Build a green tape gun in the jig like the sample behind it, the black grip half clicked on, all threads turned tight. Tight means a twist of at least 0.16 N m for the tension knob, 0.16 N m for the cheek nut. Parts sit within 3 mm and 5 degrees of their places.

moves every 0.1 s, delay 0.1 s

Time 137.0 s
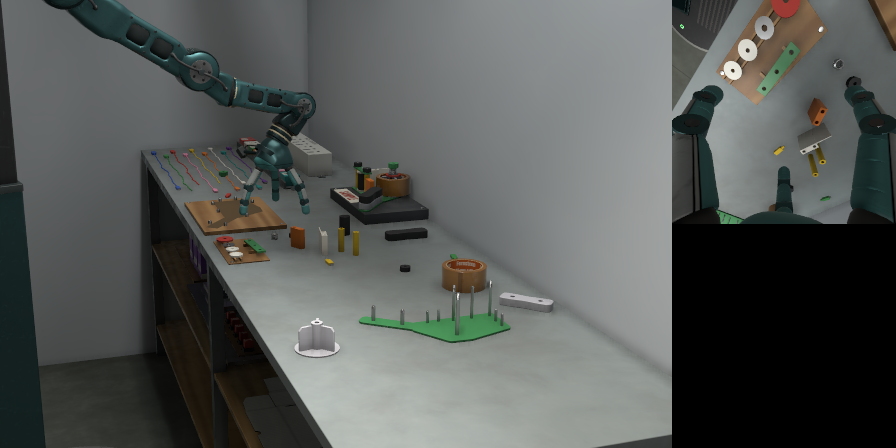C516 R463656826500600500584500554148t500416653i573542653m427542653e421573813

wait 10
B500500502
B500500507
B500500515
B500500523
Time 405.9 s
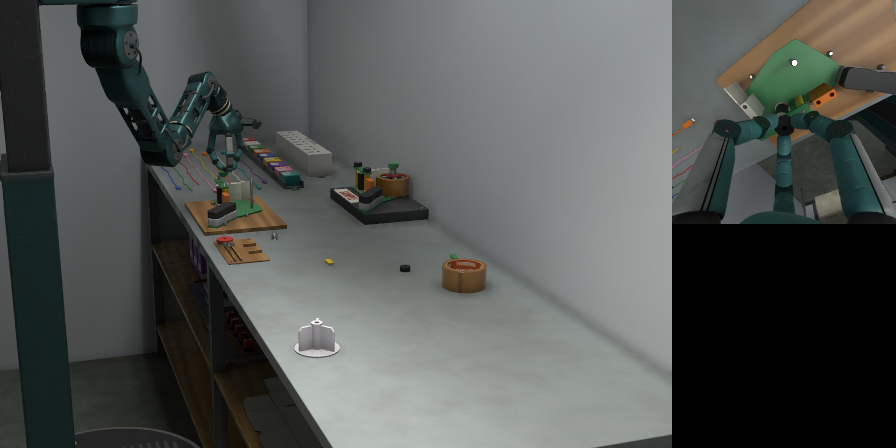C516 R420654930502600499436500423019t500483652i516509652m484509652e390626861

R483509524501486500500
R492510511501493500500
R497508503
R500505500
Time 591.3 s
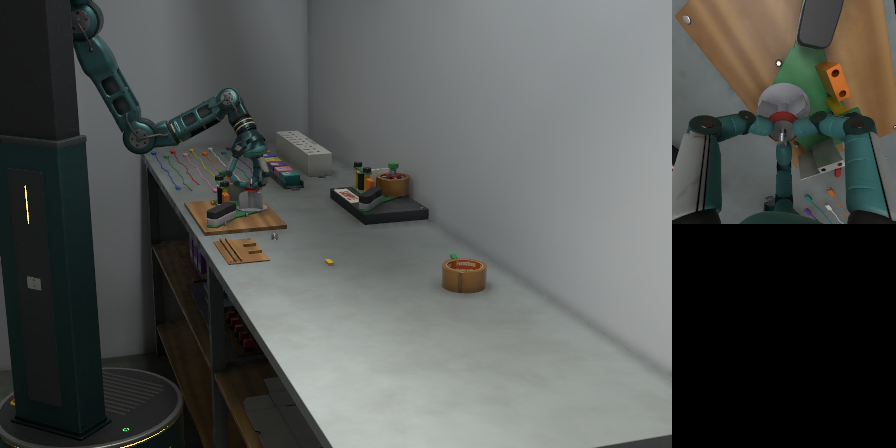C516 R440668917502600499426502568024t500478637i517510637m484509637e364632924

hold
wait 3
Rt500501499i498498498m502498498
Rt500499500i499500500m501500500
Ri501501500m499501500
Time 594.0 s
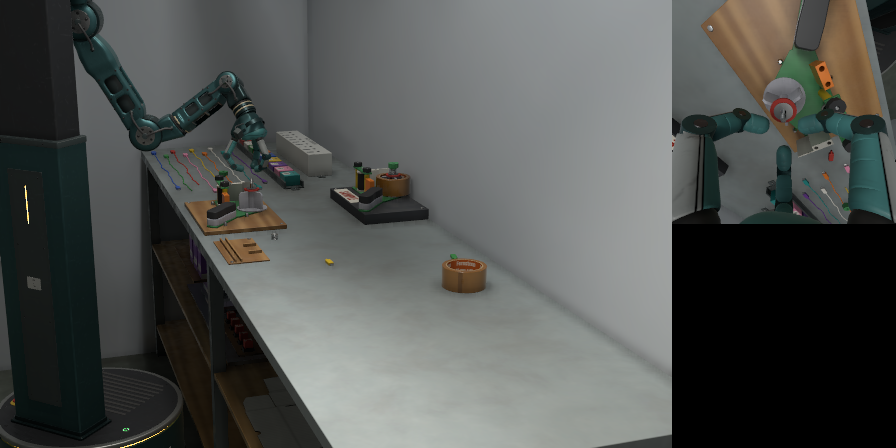C516 R440656917502600499426502568037t500473637i523513637m477513637e369630924

Rt500486511i513507511m488507511
Rt500469516i531518517m470518517
Rt500452512i541523513m460523513
Ri536520504m464521504
Rt500475499i522512499
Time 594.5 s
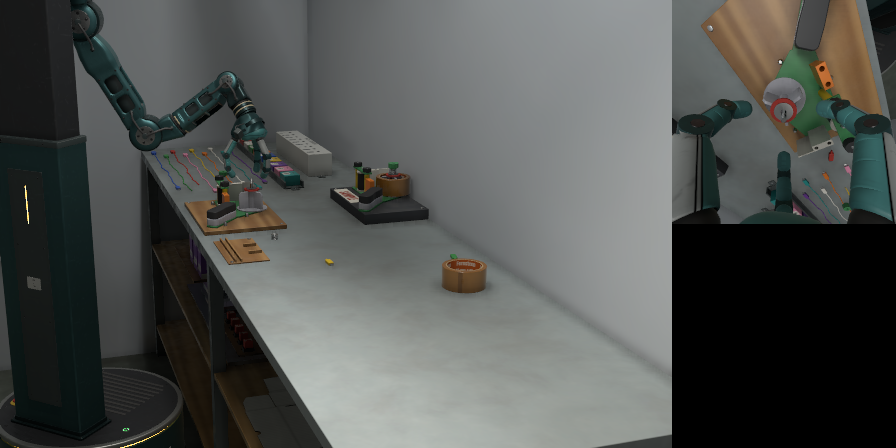C516 R440656917502600499426502568119t500432654i558534655m442533655e369630924

Rm490506498
Ri503502499
hold
R500500499t500510500i495497500m505497500
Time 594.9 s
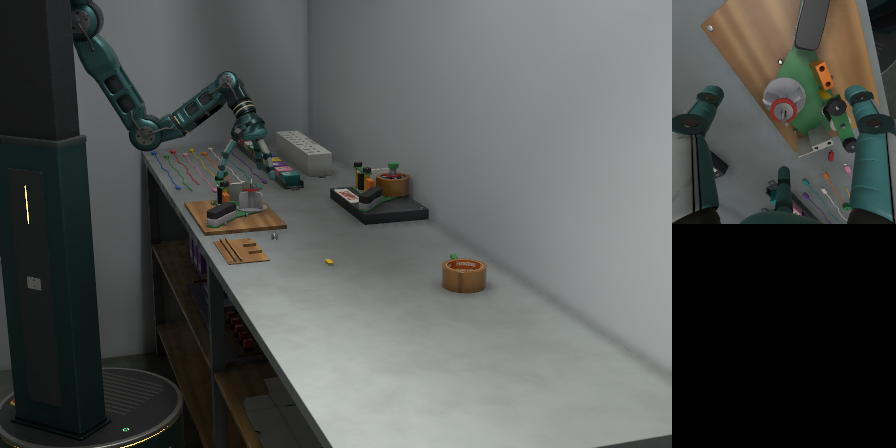C516 R440656917502600499426502568148t500416653i573542653m427542653e369630924

R501501497t500513500i490495500m510494500
R502502494t500511500i490494500m510494500
R502502492t500507499i491495499m509495499
R503503490t500505499i491495499m509495499
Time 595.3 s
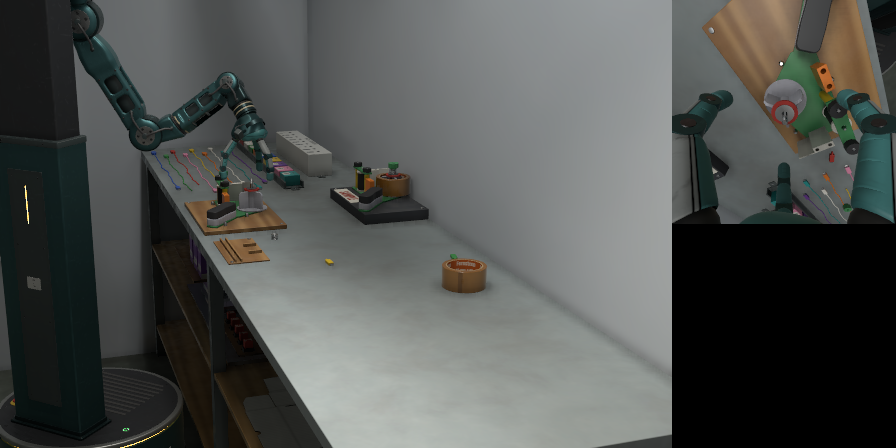C516 R441656915502600499426502568127t500429653i562536653m437536653e369630923

R504504487t500504500i491495500m510494500
R505504484t500505500i490494500m511494500
R505505482t500507500i489494500m511494500
R506505480500500500500t500508500i490494500m510494500
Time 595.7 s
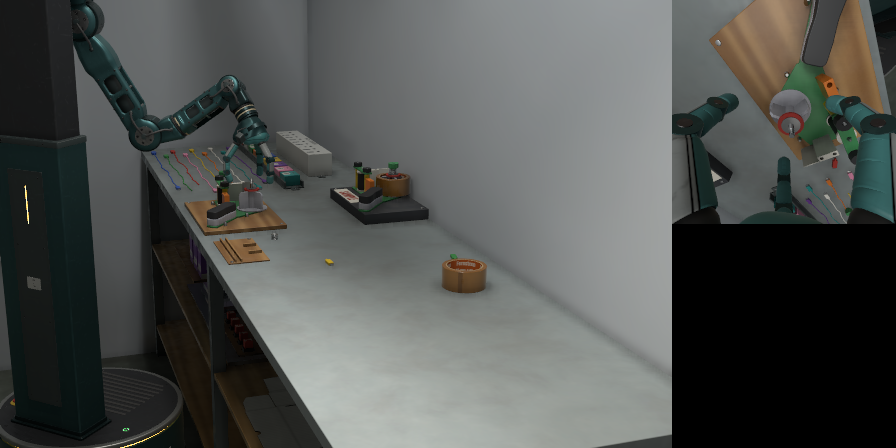C516 R443658909501600499426502568104t500435652i551529653m450529652e370630921

R507506478t500508500i490494500m511494500
R508507476t500508500i490494500m511494500
R507507476t500509500i490494500m510494500
R507507476t500509500i490494500m510494500
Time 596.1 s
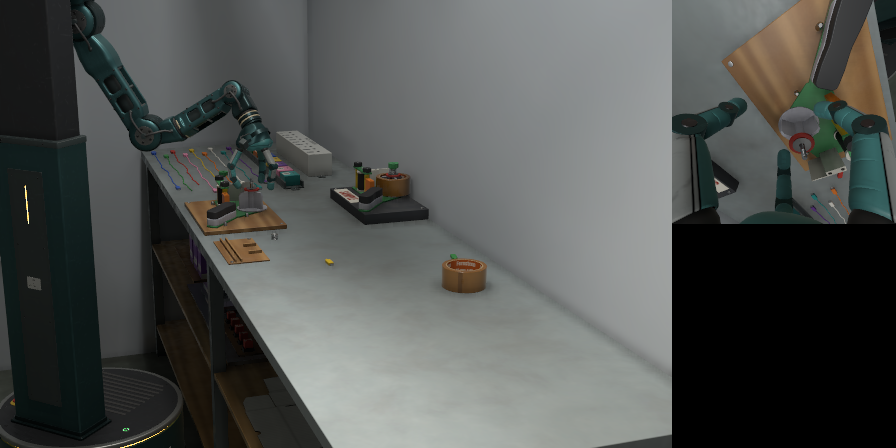C516 R446661900501600499426502568078t500446652i538522653m463522652e372629917

R507506476500500500500t500511500i490494500m510494500
R507507476t500512500i489494500m510494500
R508507476t500512500i489494500m510494500
R508507476t500512500i495497500m504497500
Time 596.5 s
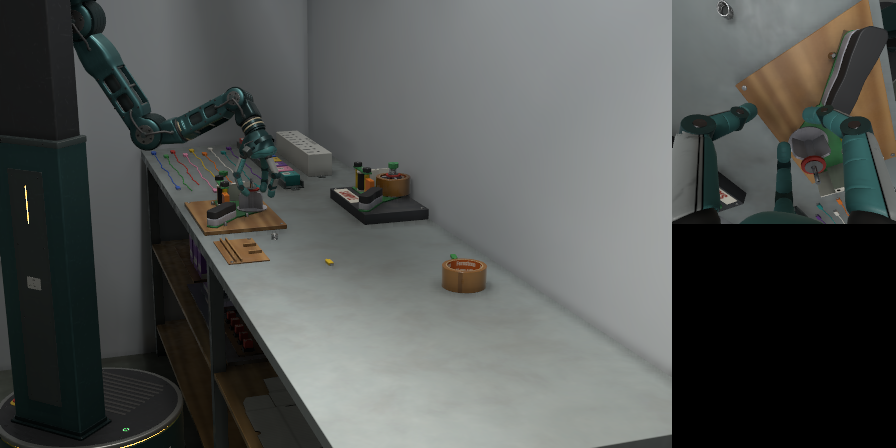C516 R449664890501600499426501568050t500460652i526515653m475515653e374627912

R507506476500499500500t500512500i495497500m504498500
R507506476t500511500
R507507476500500500500t500502499i494496498m506496498
R507507476t500501500i499500500m501499500
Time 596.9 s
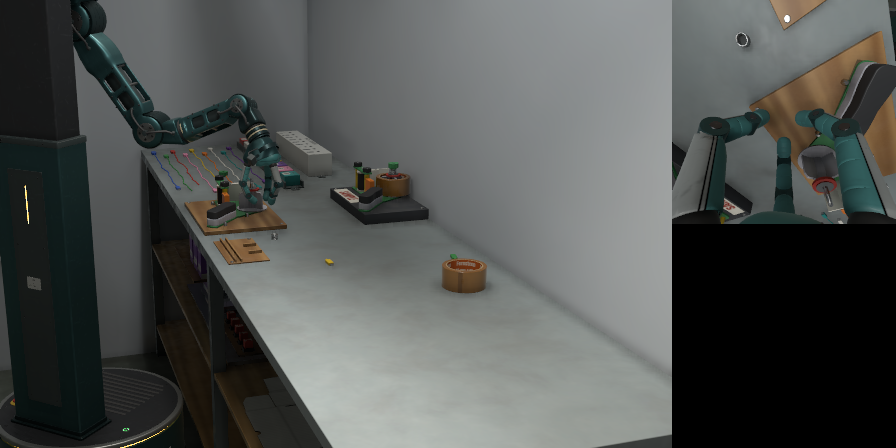C516 R452667880500600499426501567032t500474652i520512653m479512653e377624908

R507507476t500501500i499499500m501499500
R508506476t500506499i496498498m504498498
R507506476t500503500i501501500m499501500
R507506476500500500500
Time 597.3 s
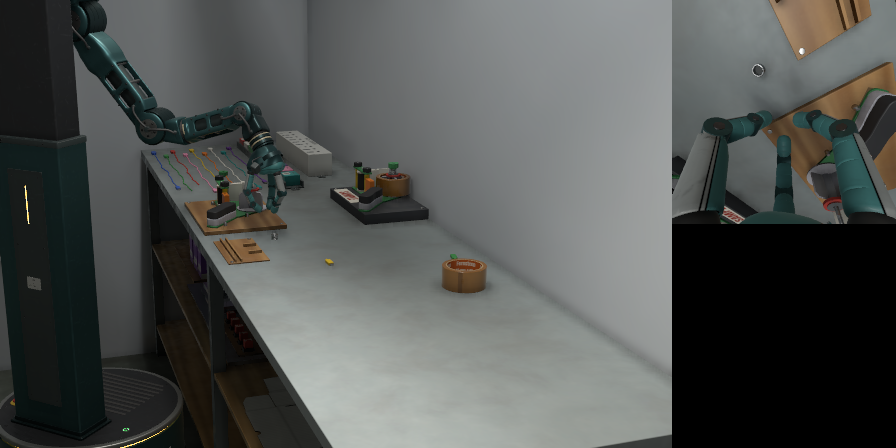C516 R456669870500600499426500567025t500477652i517510651m483510651e381621902

R507507477
R507506479
R506505483
R504505486
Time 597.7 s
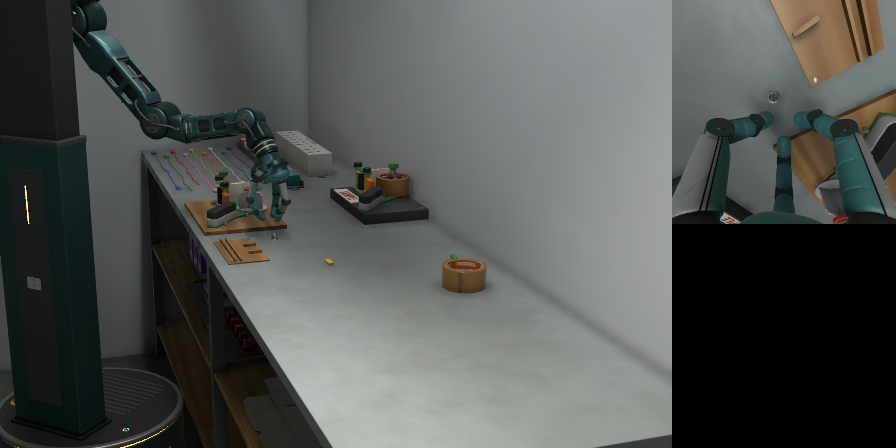C516 R459672860500600500426500567029t500477652i519511652m481511652e385616897

R503505489
R502505492
R501505494
R501504496
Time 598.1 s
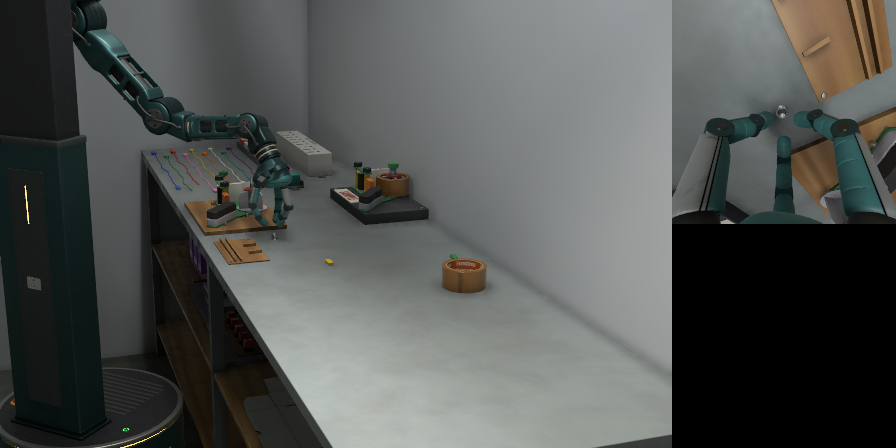C516 R460675856500600500426500567029t500477652i519511652m480511652e387613895

R501503497
R501502498
R500502499
R500502500
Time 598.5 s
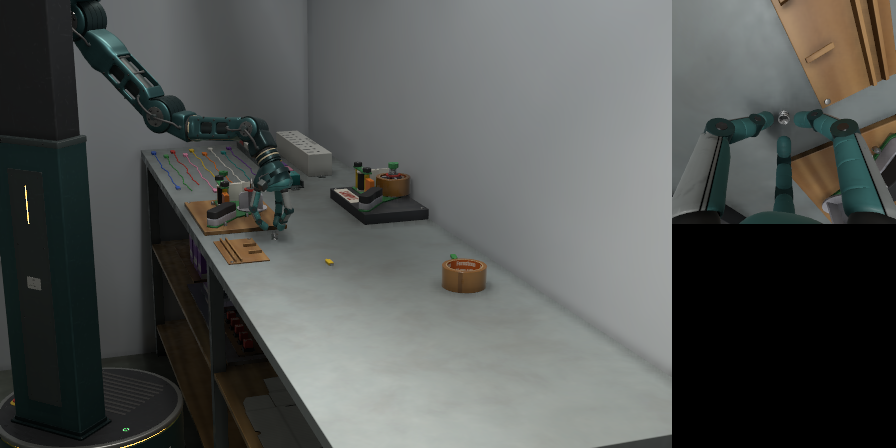C516 R460676855500600500426500567029t500477652i519511652m480511652e387612894

hold
R500501500
hold
R500501500
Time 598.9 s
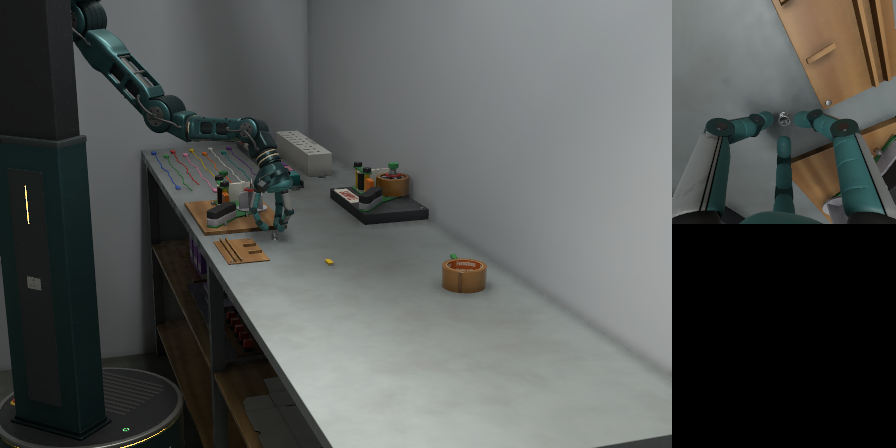C516 R460677855500600499426500567029t500477652i519511652m480511652e387612894

hold
hold
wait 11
R500505501
R499509502
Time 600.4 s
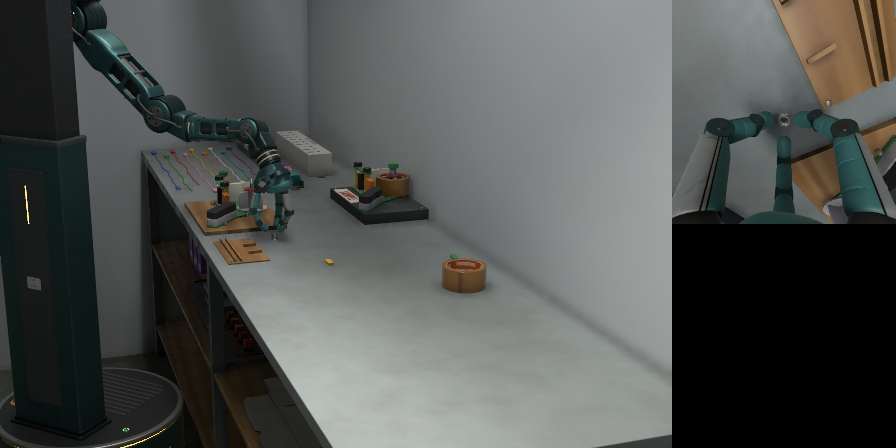C516 R460677855500600499426500567029t500477652i519511652m480511652e387612894

R499511502500499500500
R500510501
R500508501
R500505500
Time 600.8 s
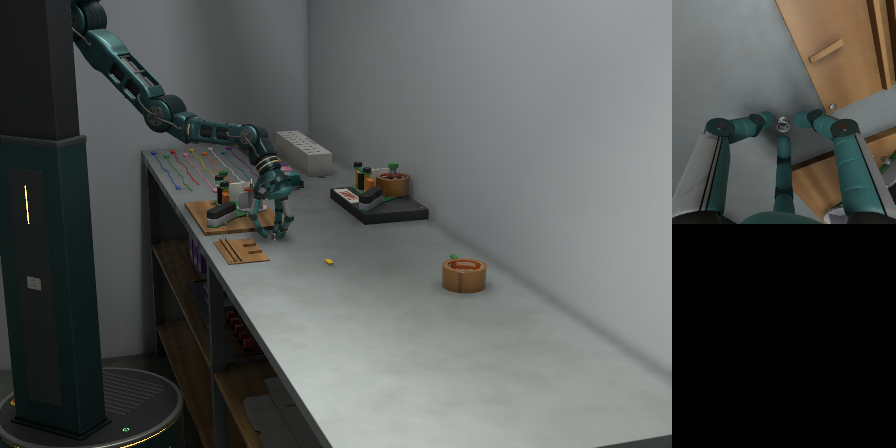C516 R460682855500600500425500567029t500477652i519511652m480511652e388612894

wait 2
R500500500
hold
Rt500502500i498499500m501499500
Rt500504500i496498500m503498500
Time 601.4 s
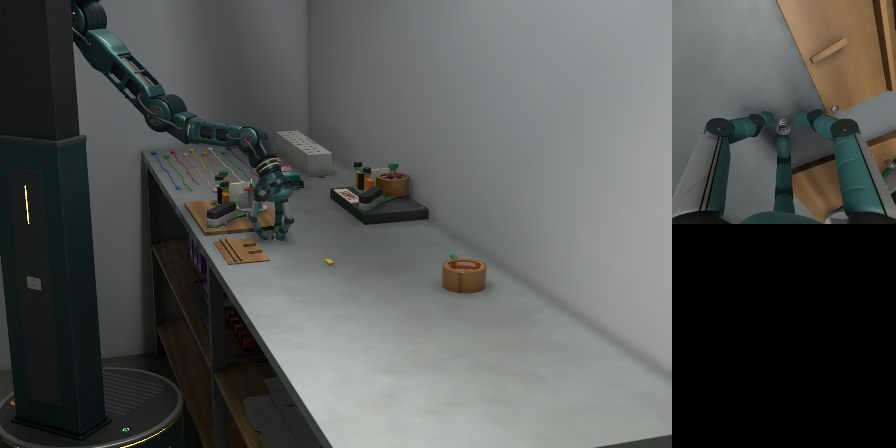C516 R460682855500600499425500567028t500477652i519511652m481511652e388612894

Rt500504500
Rt500504500i496498500m503498500
Rt500504500i496498500m503498500
Rt500504500i496498500m503498500
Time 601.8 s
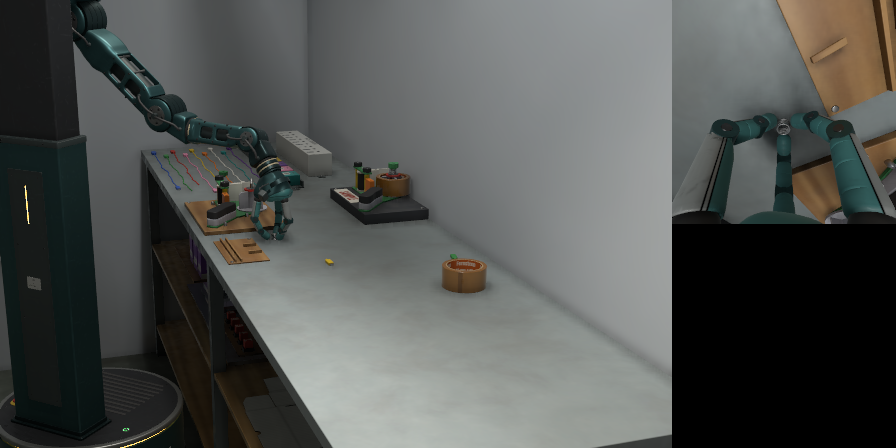C516 R460682855500600499425500567018t500483652i515508652m484509652e388612894

Rt500504500i496498500m504498500
Rt500505500i496498500m504498500
Rt500502499i497498499m502499499
Rt500504497i493496496m506496496
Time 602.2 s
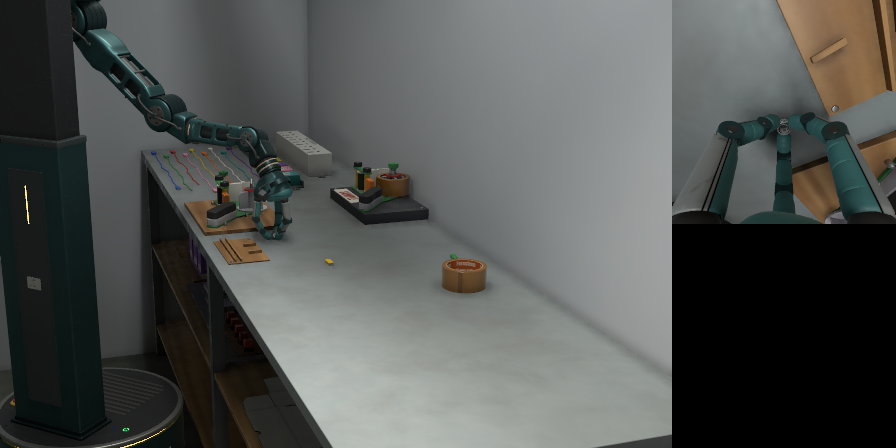C516 R460682855500600499425501567014t500486653i513507653m486508653e388612894

Rt500506496i491495494m508495495
Ri492496495
hold
Rt500505498
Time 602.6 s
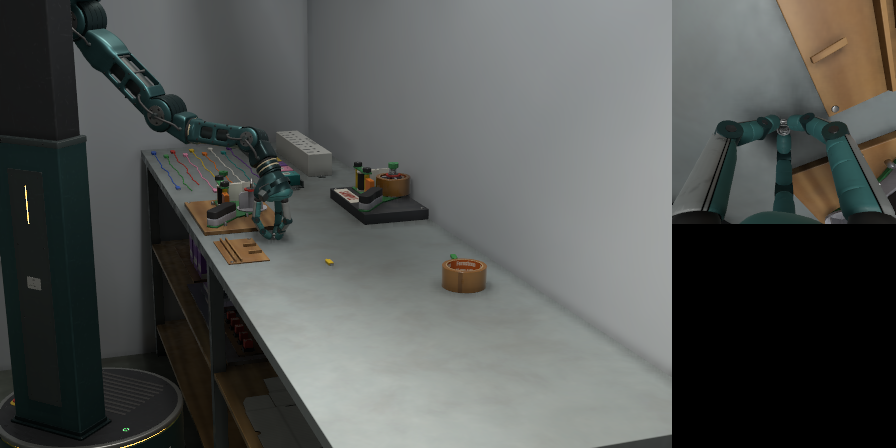C516 R460682855500600499425500567012t500486652i512507652m487508652e388612894

hold
R500499500
R500494500
R500489501
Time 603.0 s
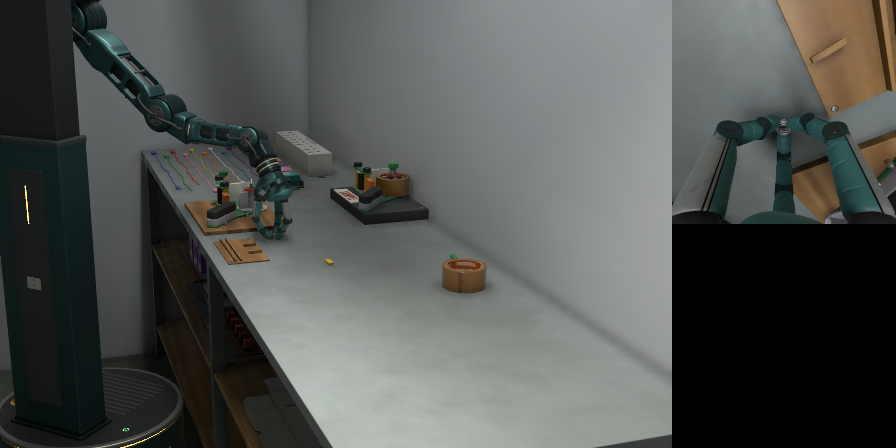C516 R460681855500600499425500567012t500486652i512507652m487508652e388612894

R499483502
R498479506500499500500
R495471517500497500500
R491466530500495500500
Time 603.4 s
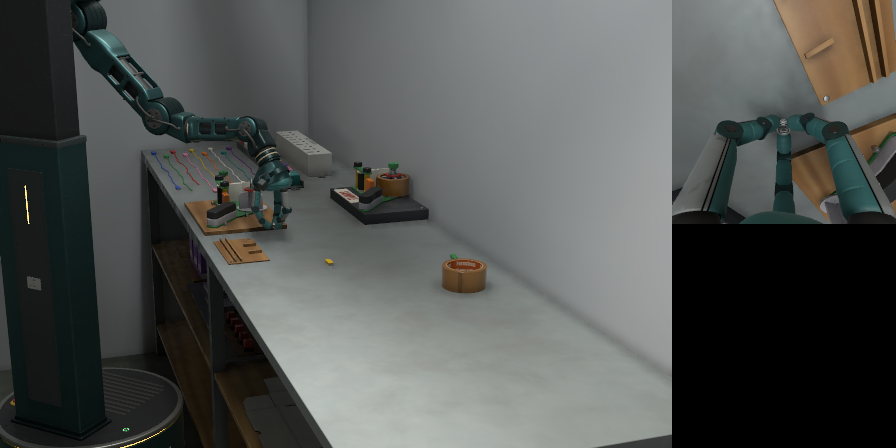C516 R459672859500600499424501565012t500486652i512507652m487508652e385616897

R486468543500493501500
R483473553501492501500
R482479559501491501500
R482484560501491501500
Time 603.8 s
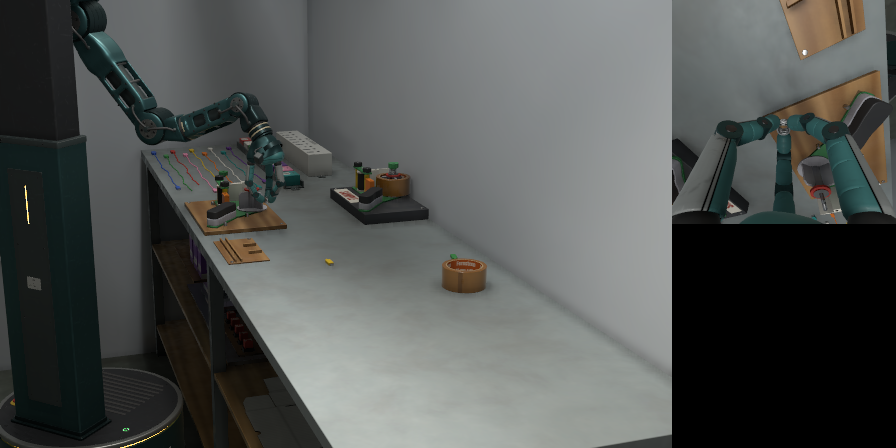C516 R453661879501600499418501557012t500486652i512507652m487508652e378624907

R481486561500490501500
R481487560500490501500
R482488558501491500500
R484489552501492500500
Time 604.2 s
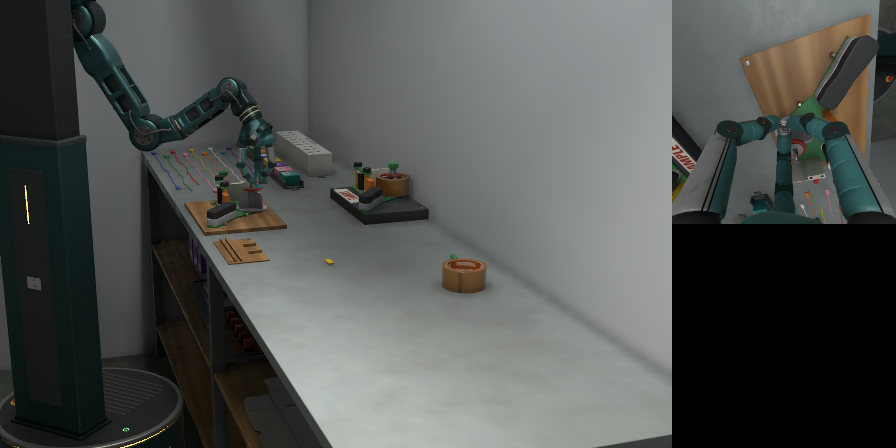C516 R445655903501600499411501545012t500486652i512507652m487508652e371629917

R488494540501494501500
R493500526501496501500
R497504513
R498505506
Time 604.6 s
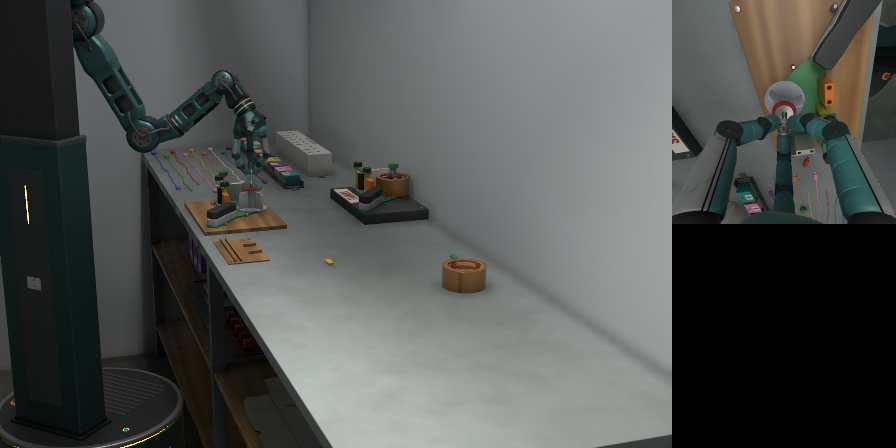C516 R441654916501600500408501539012t500486652i512507652m487508652e368631921

hold
R500502500
hold
R500501500
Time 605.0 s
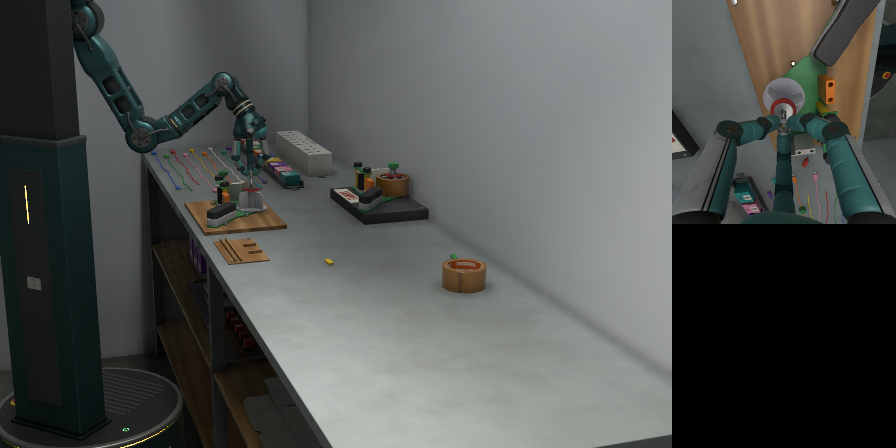C516 R441655916500600500408500539012t500486652i512507652m487508652e367631922

hold
R500500500i494496497m506495497
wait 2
R500502499
R500504499499499500500
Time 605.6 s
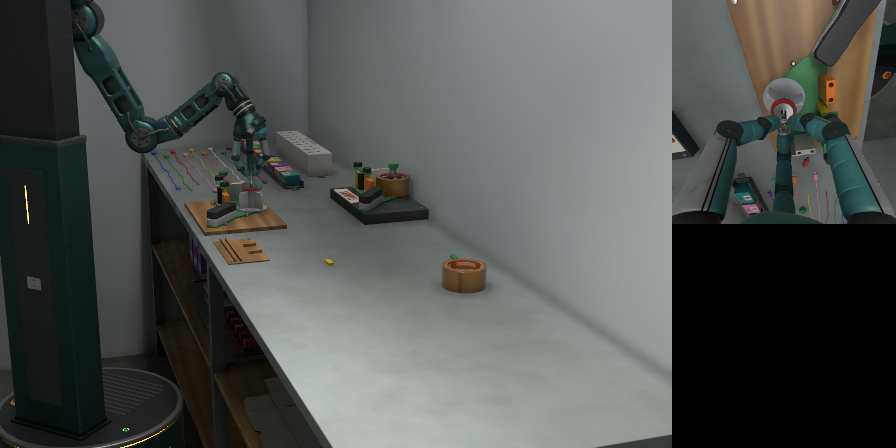C516 R441655916500600500408500539013t500486652i512507652m487508652e367631921

R500505499
R500505500500500500500
R499506500
R499507500
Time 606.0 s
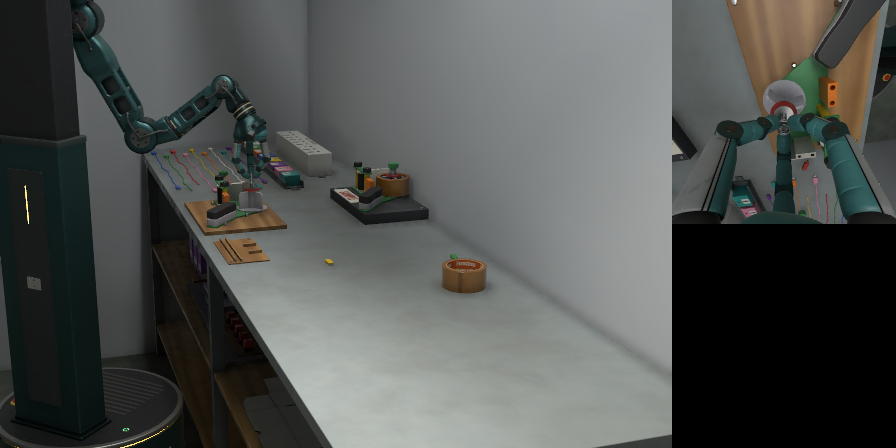C516 R441657916500600500408500539013t500486652i512507652m487508652e366632921

R500510500
R500513500
R500512500
R500508500
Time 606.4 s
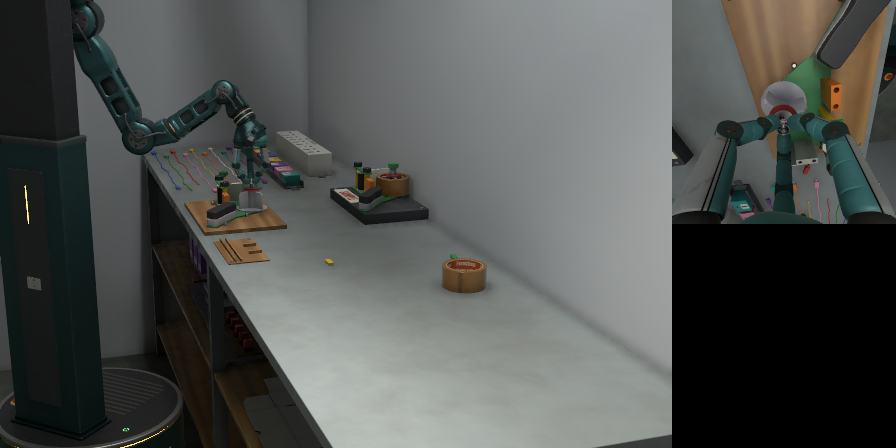C516 R440662916500600500408500539013t500486652i512507652m487508652e364633921

R500504500
Ri494495496m506495496
hold
Ri494495496m506495496
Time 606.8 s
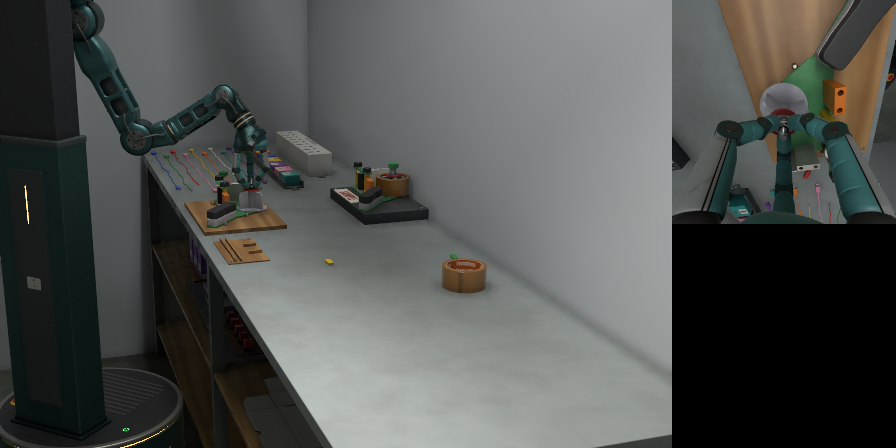C516 R440663916500600500408500539012t500486652i512507652m487508652e364633921

Rt500504498i495496498m505496498
Rt500501499i498499499m502499499
Rt500499500i501500500m499500500
Rt500499500m499501500
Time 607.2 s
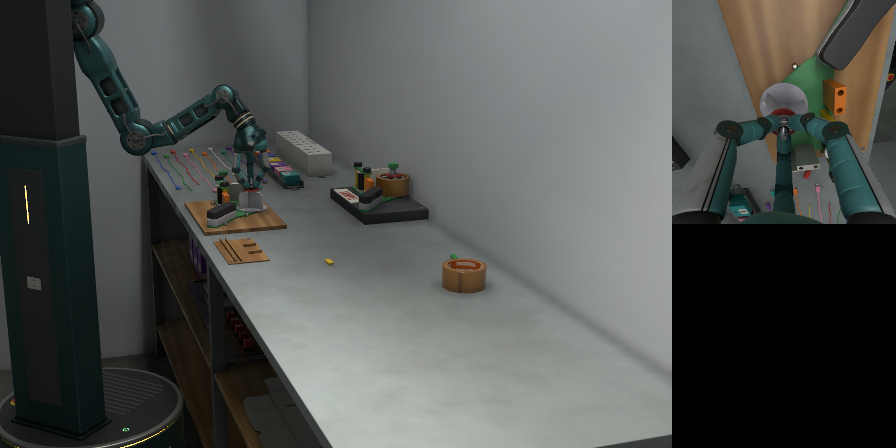C516 R440663916500600500408500539014t500485652i512507652m486508652e364633921

Rt500498500i502501500m498501500
Rt500497500i502501500m498501500
Rt500495500i505503500m496502500
Rt500495500i505503500
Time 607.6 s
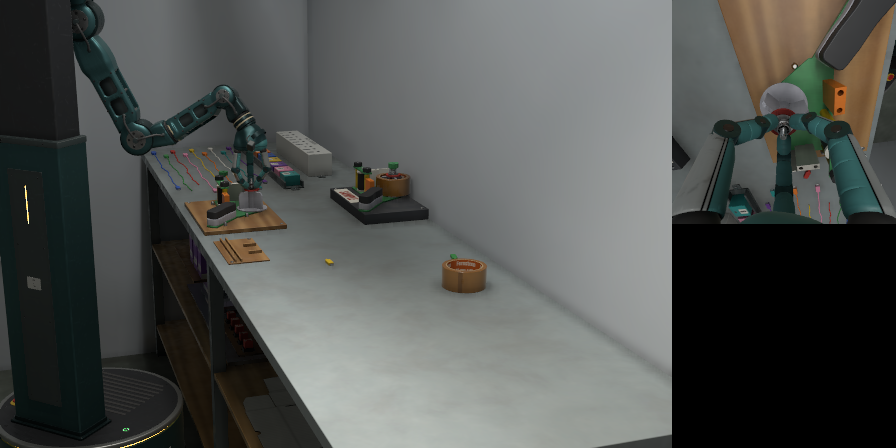C516 R441663916500600500408500539019t500482652i515508652m484509652e364633921

hold
hold
hold
hold
R499491503t500496500i503502500m496502500
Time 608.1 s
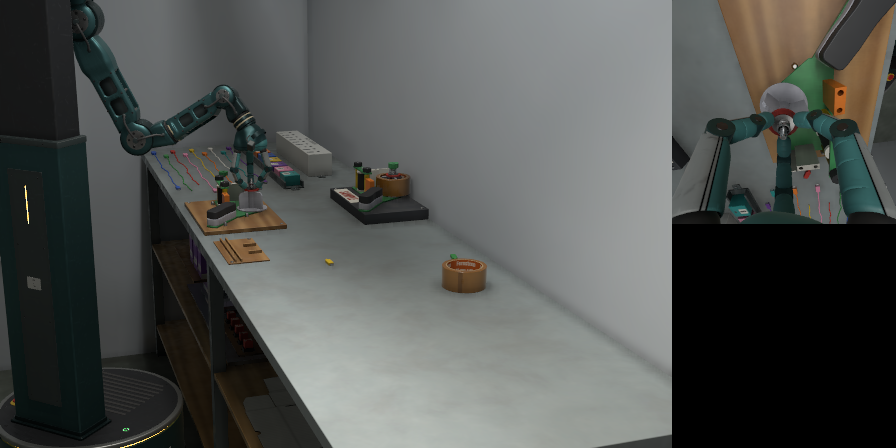C516 R441663916500600500408500539027t500478652i519511652m481511652e364633921

R498483509500499500500
R494482524500497500500
R489487540500495500500
R485496553500494500500
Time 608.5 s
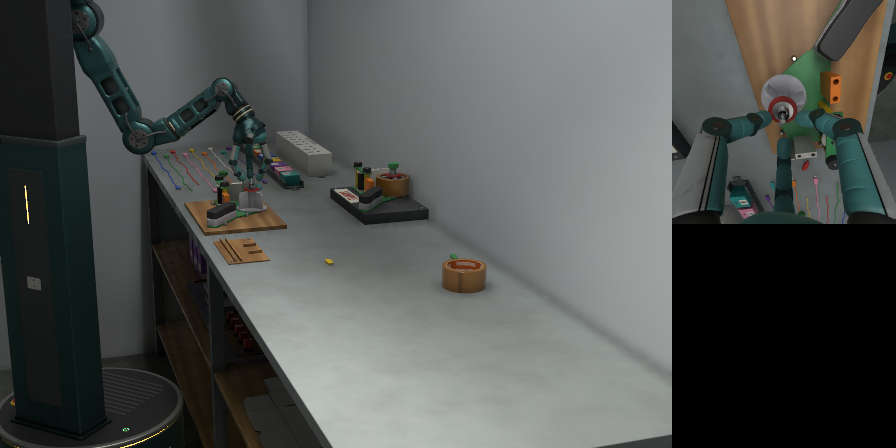C516 R439658922500600500407501536035t500474652i522513652m478513652e364632925

R483504559500494501500
R483508562500494501500
R483509562500493500500
R483511562501493500500
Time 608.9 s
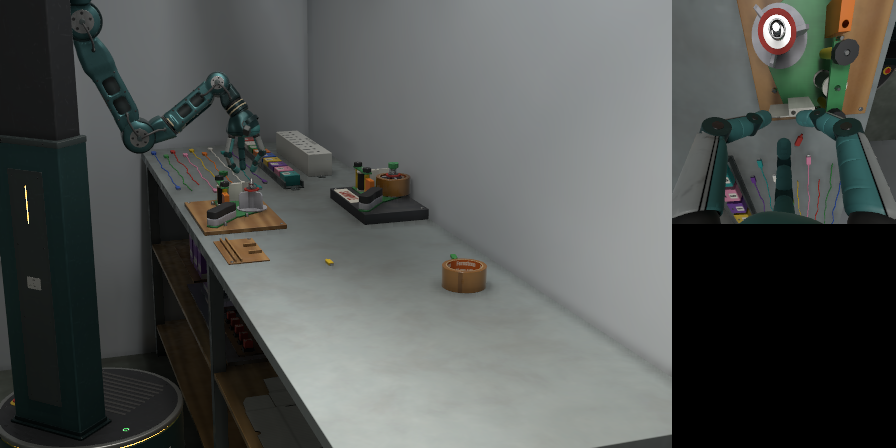C516 R432659947500600499404501528035t500474652i522513652m477513652e360633933

R483511561501493500500
R483510561501493500500
R483510562501493501500
R483510562501494501500
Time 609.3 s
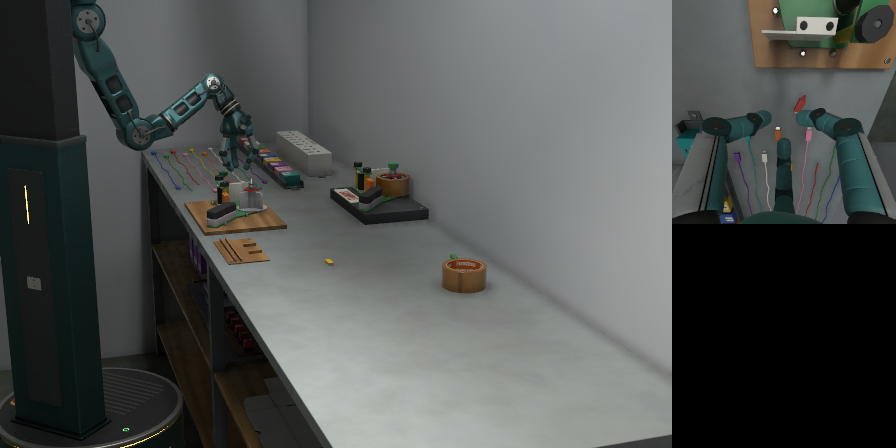C516 R424663973500600499402501517035t500474652i522513652m477513652e358632942

R484510561500494500500
R484509561500493500500
R483509562501493500500
R483510562501493500500
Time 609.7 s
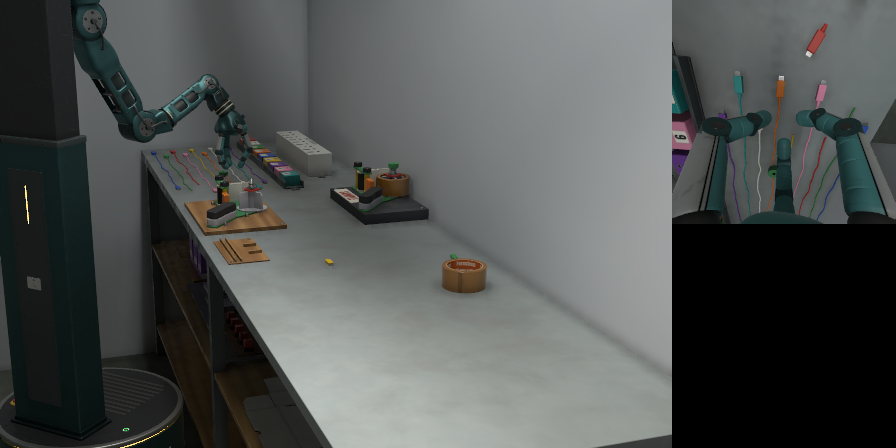C516 R417668999500600499400500508035t500474652i522513652m477513652e358628955

R483510561501493500500
R484509559501493500500
R485509553501494500500
R489509539501496500500
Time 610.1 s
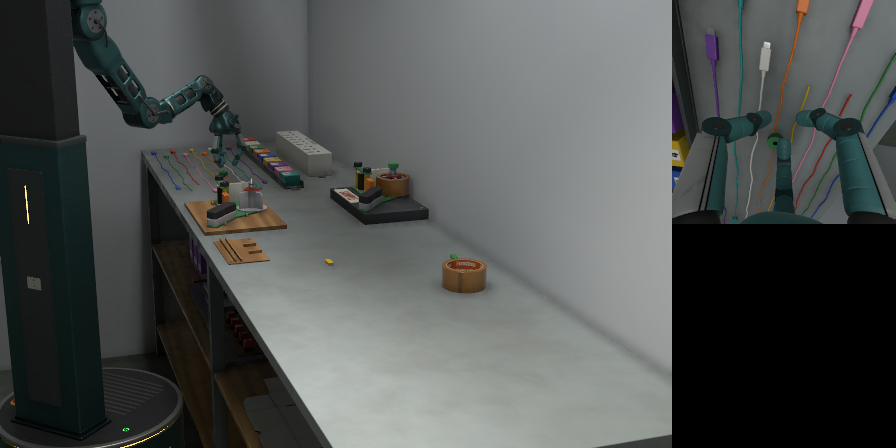C516 R410672999500600499400500498035t500474652i522513652m477513652e358618969

R493509525501498500500
R497508512501499500500
R499506505
R500504501
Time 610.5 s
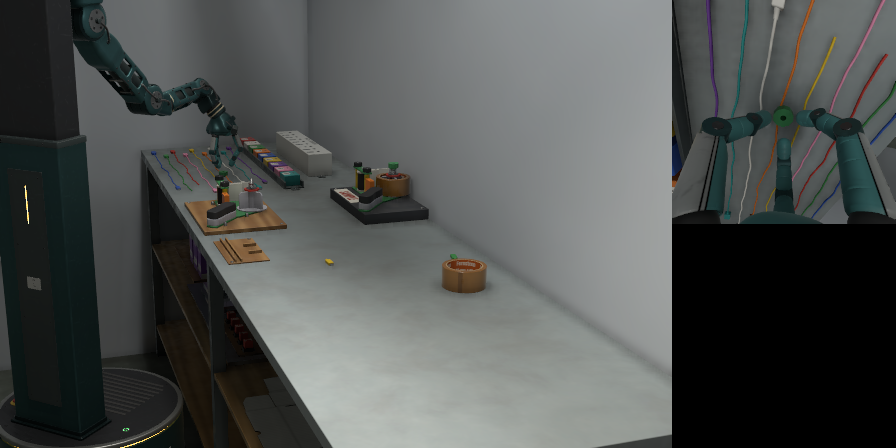C516 R407675999500600500400500495035t500474652i522513652m477513652e359614975

hold
R500501499
hold
hold
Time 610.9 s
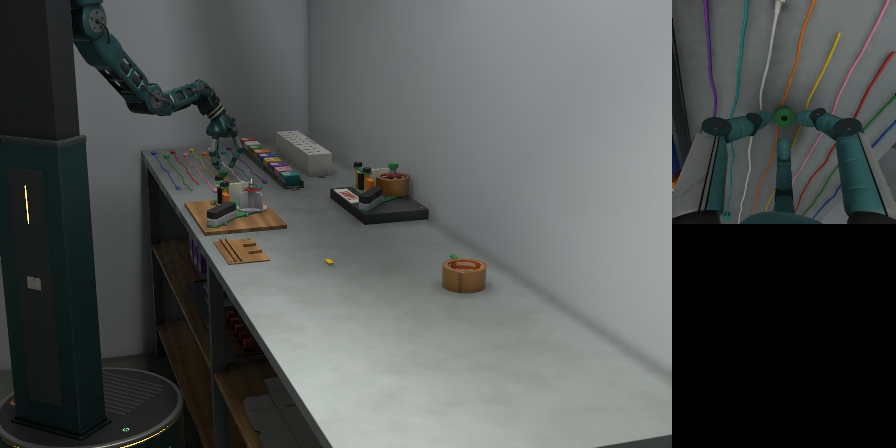C516 R407676999500600500400500495035t500474652i522513652m477513652e358614974

hold
hold
R500507499
R500514498
R500514498
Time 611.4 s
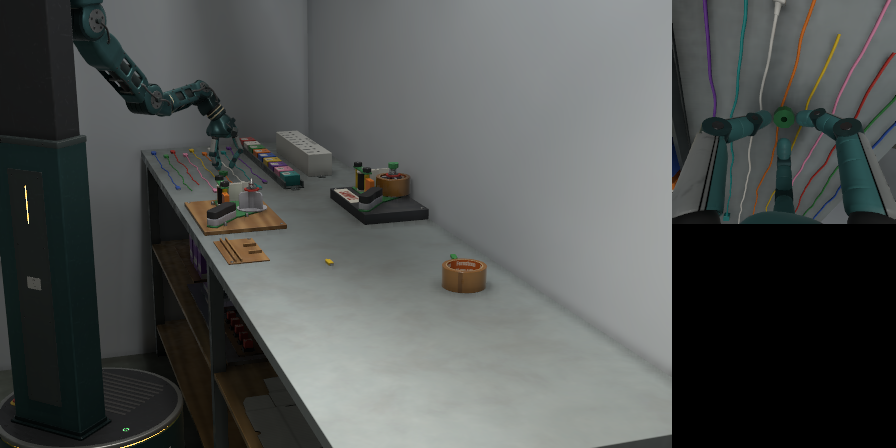C516 R407678999500600500400500495035t500474652i522513652m477513652e359614974

R500509500
R500504500
hold
R500500500
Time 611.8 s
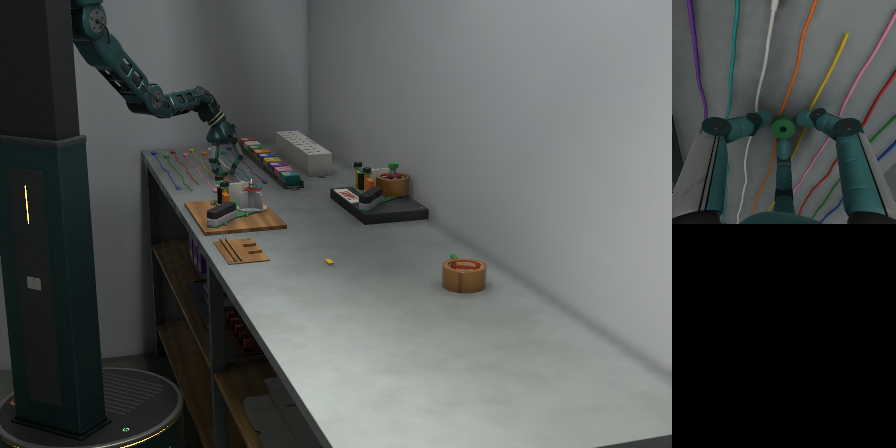C516 R407681999500600500400500495035t500474652i522513652m477513652e359614974

hold
Rt500502500i498499500m501499500
Rt500504500i496498500m503498500
hold
Rt500504500i496498500m503498500
Rt500504500i496498500m503498500
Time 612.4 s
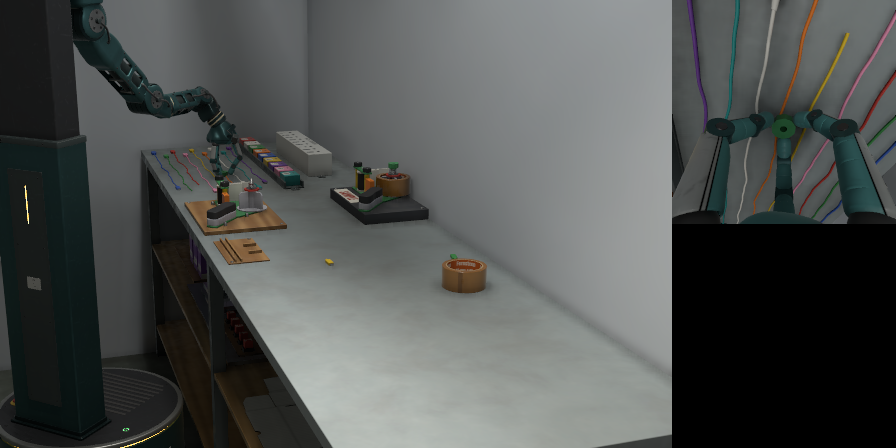C516 R407681999500600500400500495028t500478652i518511652m480512652e359614974

Rt500499500i496498500m501499500
Rt500502499i497498498m503498498
Rt500507497i492495496m509495496
Rt500510496i489494494m511493495
Rt500507497i492495496m509495496
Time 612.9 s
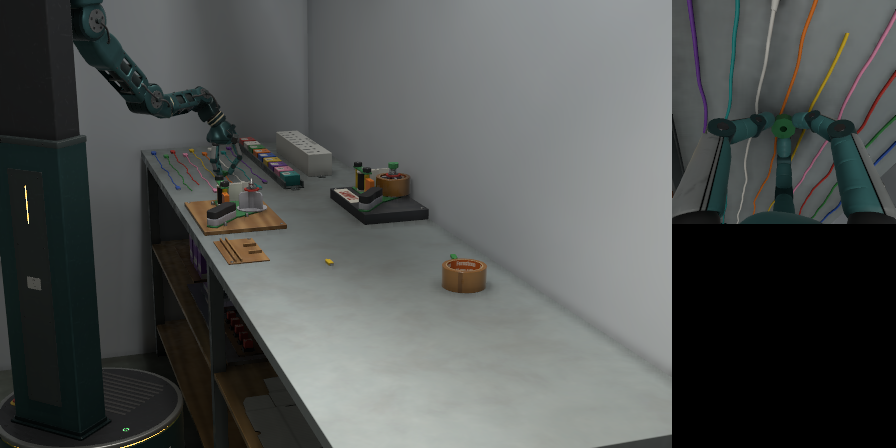C516 R407681999500600500400500495025t500479652i517510652m481511652e359614974

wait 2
R500499500t500507497i491495495
R500494500e500493501
R500487500i490494495m509494496e500485501
R500480500e500479501
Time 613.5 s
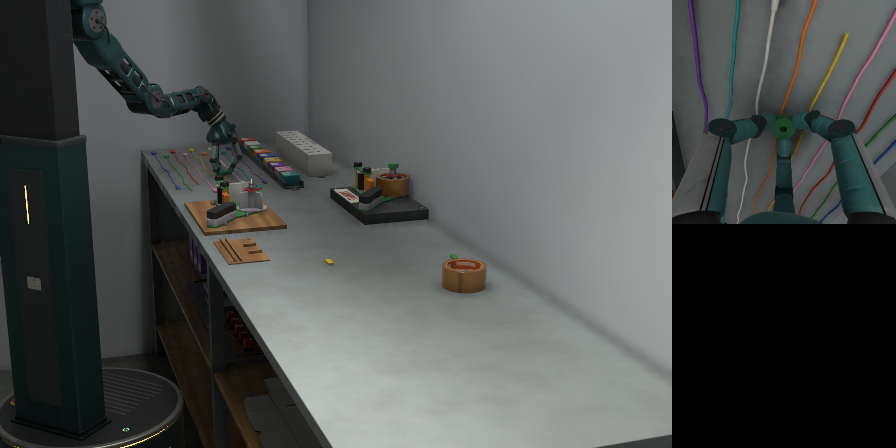C516 R407680999500600500400500495024t500479652i517510652m482511652e359611974

R500475500t500508497e500478500
R500471500m510494495e500478499
R500473500e500478500
R500477499m510493495e500478500
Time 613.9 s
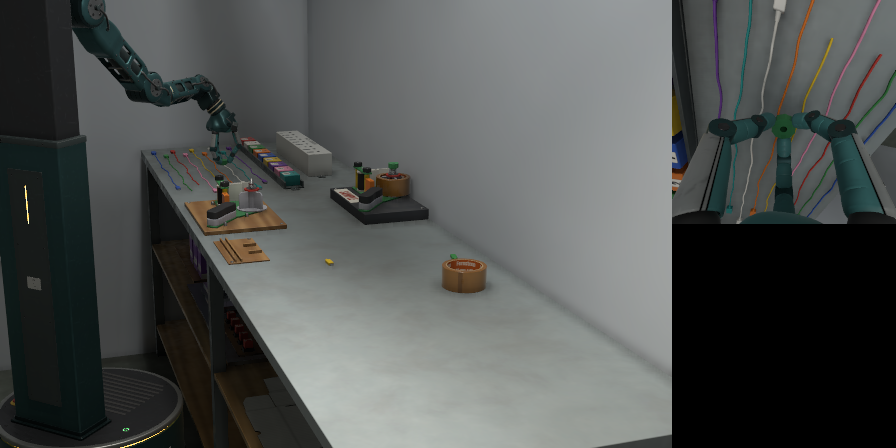C516 R407669999500600500400500495024t500480652i517510652m482511652e359602974

R500479499i489494495e500478500
R500478500e500478500
R500478500e500478501
R500478500t500509496m511493495e500478501
